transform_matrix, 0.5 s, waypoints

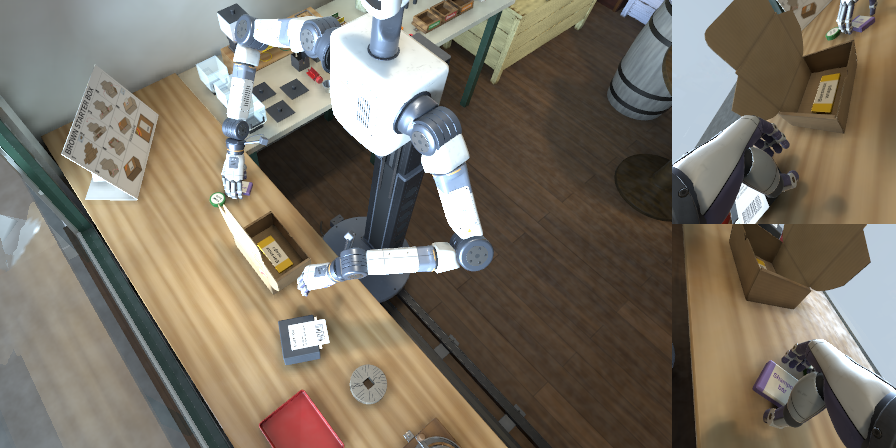R 380 -322 821, 1 1 -100, 72 69 1, 75, tips 15 2 124, 21 92 126, 4 92 125, -12 93 122, -27 90 109. L 429 200 928, 1 0 -100, -70 71 0, 36, tips 15 -21 124, 21 -72 125, 4 -73 126, -13 -73 121, -28 -75 109. Base. Camera 759 661 2244, -33 -39 -86, -77 63 2
right matrix: -0.694 0.720 0.011 0.380 0.720 0.693 0.010 -0.322 0.000 0.015 -1.000 0.821; gripper: 0.075; thumb: 0.015 0.002 0.124; index: 0.021 0.092 0.126; middle: 0.004 0.092 0.125; ring: -0.012 0.093 0.122; little: -0.027 0.090 0.109
left matrix: -0.712 -0.703 0.005 0.429 -0.703 0.712 0.000 0.200 -0.004 -0.004 -1.000 0.928; gripper: 0.036; thumb: 0.015 -0.021 0.124; index: 0.021 -0.072 0.125; middle: 0.004 -0.073 0.126; ring: -0.013 -0.073 0.121; little: -0.028 -0.075 0.109
base: 0.000 0.000 0.000

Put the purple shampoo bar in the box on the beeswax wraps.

right matrix: -0.693 0.720 0.012 0.380 0.721 0.693 0.009 -0.322 -0.002 0.015 -1.000 0.816; gripper: 0.066; thumb: 0.015 0.007 0.124; index: 0.021 0.088 0.126; middle: 0.004 0.087 0.125; ring: -0.012 0.088 0.122; little: -0.027 0.086 0.109
left thumb: 0.016 -0.022 0.124; index: 0.021 -0.073 0.125; middle: 0.004 -0.073 0.125; little: -0.028 -0.074 0.109
